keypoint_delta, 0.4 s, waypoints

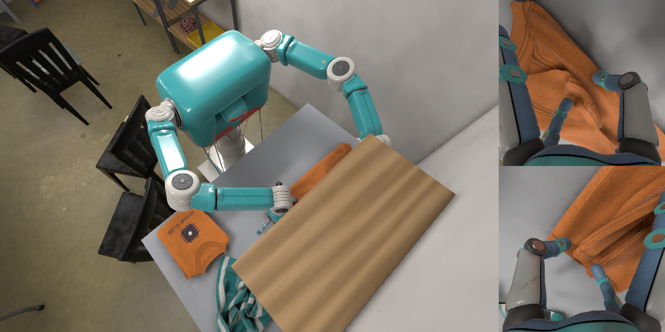R 46 917 212, -1 100 -1, 66 0 -75, 41, tips 0 -27 123, 96 0 109, 0 27 123, -95 0 110. L 364 912 384, 0 100 -1, 67 0 -74, 41, tips 0 27 123, 94 0 110, 0 -27 124, -96 0 108. Base. Camera 949, -6 90 42, 100 7 0

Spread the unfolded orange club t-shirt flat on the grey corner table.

R509499490504499497498499503t500500500i500500500m500500500r498500498 L507498493t500501500i502500498m500500500r500500500 B500500500
